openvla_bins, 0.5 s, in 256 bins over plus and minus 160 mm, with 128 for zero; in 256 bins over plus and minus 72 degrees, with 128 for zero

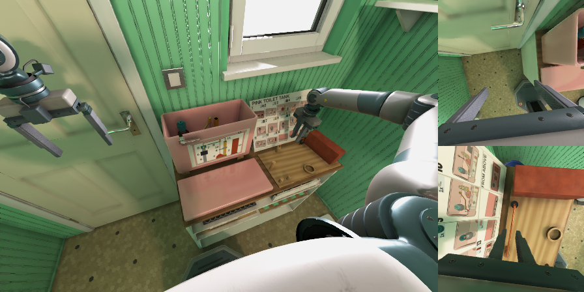R 440 -47 840, 0 67 74, 34 70 -63, 26. L -417 0 451, 0 67 74, 94 -25 23, 128. Base. Head -20 48. Camera 1471, 0 -67 -75

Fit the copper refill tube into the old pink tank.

126 140 142 129 129 128 51 128 128 128 128 128 128 255 128 128 128 128 128
